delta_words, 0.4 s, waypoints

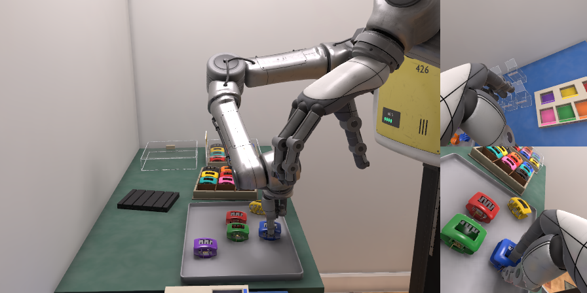R 117 526 1003, 0 100 0, 8 0 100, 0, tips 17 39 134, 17 61 136, 7 47 74, -10 43 66. L 133 201 564, 0 100 0, 94 0 35, 104, tips 9 10 133, 25 -112 135, 7 -113 135, -11 -113 131. Base. Camera 566, -1 29 96, 100 2 0

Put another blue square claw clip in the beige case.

R left 1 up 9 tipaway 0t501513496i502488496m500500497r500501496 L right 0 B500501500
